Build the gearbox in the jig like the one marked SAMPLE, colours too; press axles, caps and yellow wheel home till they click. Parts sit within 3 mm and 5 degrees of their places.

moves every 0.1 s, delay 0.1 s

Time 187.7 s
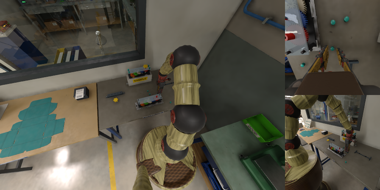C559 R544719394500600500474500597030e542568328

R500511499
R500504499
hold
hold
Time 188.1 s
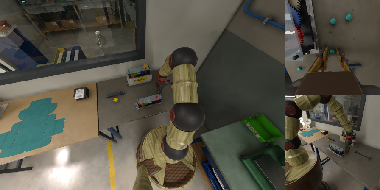C559 R544722394500600500474500597030e542569329

R500498499500499500470
hold
R500499499500500500500
hold
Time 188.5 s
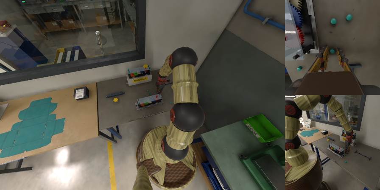C559 R544722394500600500474500596029e542569329

hold
hold
hold
hold
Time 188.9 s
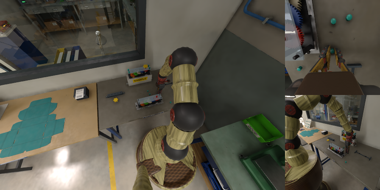C559 R544722394500600500474500596014e542569329

hold
hold
hold
hold
R500489499
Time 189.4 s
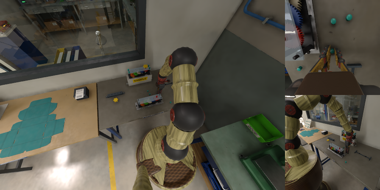C559 R544722394500600500474500596014e542569329

R500478498
R500466496
R500459492
R500453487
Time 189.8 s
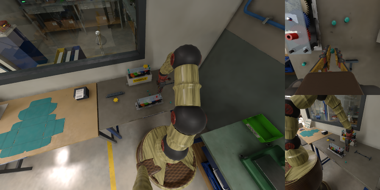C559 R544710392500600501474499596014e542561321

R500454480
R501459471
R502467464
R502480459
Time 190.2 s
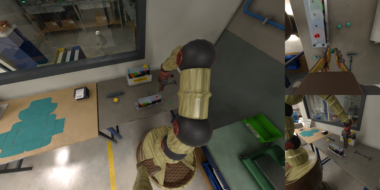C559 R545692382500600501474499596014e542549305

R501493458
R501506465
R501513477
R500514488
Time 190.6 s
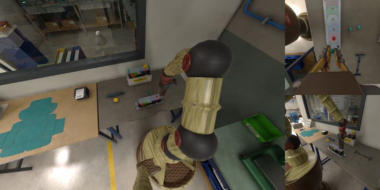C559 R545694368500600500474500596014e542546298

R500509496
R501503498
R501500498
hold
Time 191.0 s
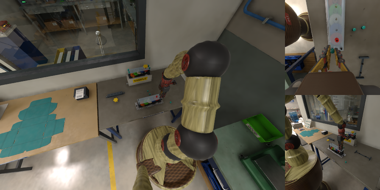C559 R545697366500600500474500596014e542547298

R500498499
hold
hold
hold
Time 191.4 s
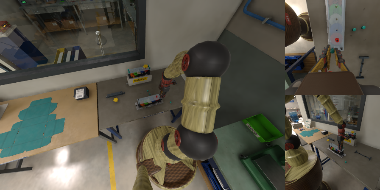C559 R545696367500600500474500596014e542547298

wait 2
R500499499
R500501499
R500503499
R500504499
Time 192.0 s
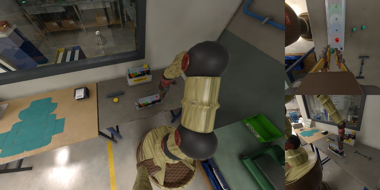C559 R545698367500600500474500596014e542548299

R500504499
R500505499
R500505499
R500504499
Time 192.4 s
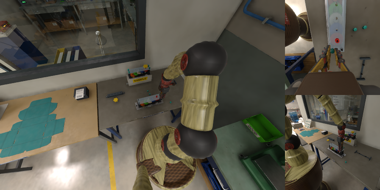C559 R545700367500600500474500596014e542549301

R500504498
R500505498
hold
hold
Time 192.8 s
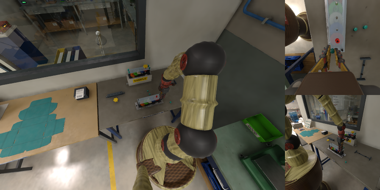C559 R545700367500600500474500596014e542549302

R500501498
R500499498500500500511
hold
hold
hold
